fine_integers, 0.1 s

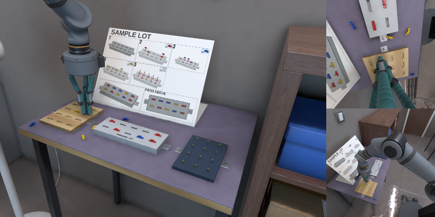R 655 -33 36, 0 0 -100, -86 -50 0, 8. Base. Camera 88 -580 441, 81 37 -46, 43 -90 4
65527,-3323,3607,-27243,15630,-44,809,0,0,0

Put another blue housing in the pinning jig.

65545,-4329,4916,-27258,15619,-45,577,0,23,-1
